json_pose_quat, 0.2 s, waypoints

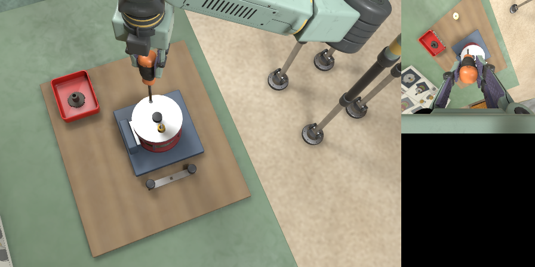R 810 32 1074, 1 0 -100, -78 63 0, 31. Base. Camera 941 377 1752, -21 -25 -95, -88 48 7
{"arm": {"position": [0.810, 0.032, 1.074], "rotation": [0.003, -0.429, 0.903, -0.001], "gripper": 0.031}, "base": [0.000, 0.000, 0.000]}

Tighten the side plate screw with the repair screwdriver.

{"arm": {"position": [0.810, 0.034, 1.071], "rotation": [0.002, -0.177, 0.984, -0.002], "gripper": 0.000}}
